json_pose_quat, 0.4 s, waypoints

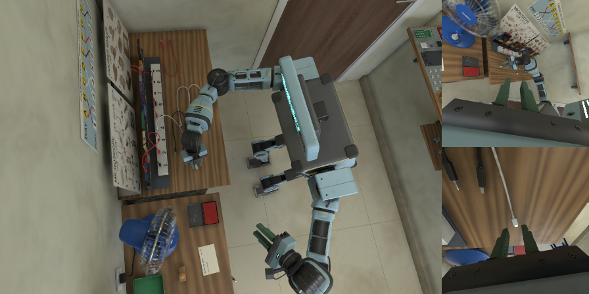R 556 3 40, -7 33 -94, -98 -18 1, 27. L 430 344 430, 39 -75 -53, -35 -66 67, 22. Base. Camera 669 304 1436, -17 -25 -95, -97 22 11
{"right": {"position": [0.556, 0.003, 0.040], "rotation": [0.107, -0.756, 0.632, 0.133], "gripper": 0.027}, "left": {"position": [0.430, 0.344, 0.430], "rotation": [0.407, 0.872, -0.079, 0.261], "gripper": 0.022}, "base": [0.000, 0.000, 0.000]}

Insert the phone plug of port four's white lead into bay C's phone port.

{"right": {"position": [0.556, -0.004, 0.011], "rotation": [0.087, -0.765, 0.629, 0.108]}, "left": {"position": [0.430, 0.345, 0.430]}}
